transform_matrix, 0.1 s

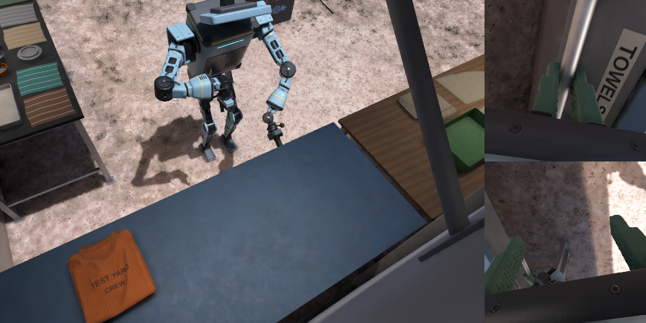R 415 -169 934, 18 0 -98, -98 0 -18, 90. L 650 95 712, 85 0 -53, 53 0 85, 14. Base. Camera 1493 -809 2323, -45 33 -83, 51 86 6
right matrix: -0.004 -0.984 0.176 0.415 -1.000 0.003 -0.001 -0.169 0.001 -0.176 -0.984 0.934; gripper: 0.090
left matrix: 0.001 0.534 0.846 0.650 1.000 -0.002 -0.001 0.095 0.001 0.846 -0.534 0.712; gripper: 0.014
base: 0.000 0.000 0.000

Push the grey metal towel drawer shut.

right matrix: -0.004 -0.985 0.174 0.416 -1.000 0.004 0.000 -0.170 0.000 -0.174 -0.985 0.933
left matrix: 0.001 0.526 0.850 0.652 1.000 -0.002 -0.001 0.094 0.001 0.850 -0.526 0.712; gripper: 0.040
